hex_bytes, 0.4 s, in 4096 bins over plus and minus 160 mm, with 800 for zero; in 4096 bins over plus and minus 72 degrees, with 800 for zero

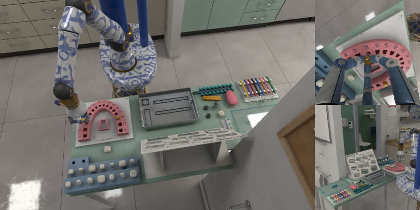R -362 938 454, -1 100 0, 74 0 67, 13, tips 0 -15 146, 13 7 146, -12 7 146. Base. Camera 1030, 0 87 50, 100 0 0

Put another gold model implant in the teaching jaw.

802802813800800800FFC800800800800800800800800800800800800
